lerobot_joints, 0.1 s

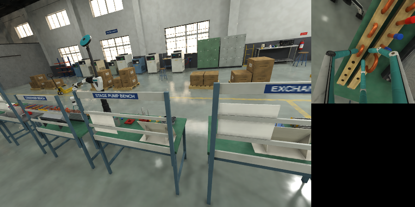R joints 42 75 -80 117 60 -63 49, 391 -400 23, 0 1 -100, 100 -1 0, 39, tips 0 -26 199, 23 13 199, -22 13 199. Torso joints 443. Base. Camera 2020 2133 1079, -83 -37 -41, -35 93 -13
{"j1.pos": 41.7, "j2.pos": 75.1, "j3.pos": -80.2, "j4.pos": 117.2, "j5.pos": 59.9, "j6.pos": -63.4, "j7.pos": 48.7, "grip.pos": 22, "thumb_x.pos": 0.0, "thumb_y.pos": -25.5, "thumb_z.pos": 199.5, "index_x.pos": 22.6, "index_y.pos": 12.9, "index_z.pos": 199.3, "middle_x.pos": -22.4, "middle_y.pos": 12.9, "middle_z.pos": 199.3, "t1.pos": 443.2, "forward.pos": 0.0, "left.pos": 0.0, "turn_left.pos": 0.0}

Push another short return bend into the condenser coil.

{"j1.pos": 41.7, "j2.pos": 75.1, "j3.pos": -80.2, "j4.pos": 117.3, "j5.pos": 59.9, "j6.pos": -63.3, "j7.pos": 48.7, "grip.pos": 17, "thumb_x.pos": 0.0, "thumb_y.pos": -20.5, "thumb_z.pos": 199.5, "index_x.pos": 18.6, "index_y.pos": 10.9, "index_z.pos": 199.3, "middle_x.pos": -18.4, "middle_y.pos": 10.9, "middle_z.pos": 199.3, "t1.pos": 443.2, "forward.pos": 0.1, "left.pos": 0.1, "turn_left.pos": 0.0}
